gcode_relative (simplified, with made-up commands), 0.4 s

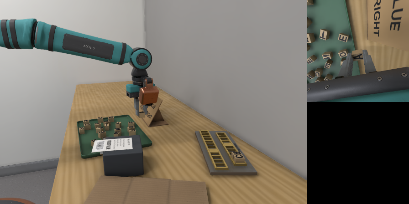R 722 -115 901, 0 1 -100, 100 -3 0, 25. Base. Camera 376 -931 1191, 43 86 -27, 89 -45 -2

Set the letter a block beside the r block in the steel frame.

G91 G1 X26.4 Y-97.7 Z0.1 A-0.2 B0.3 C38.6 S0.0
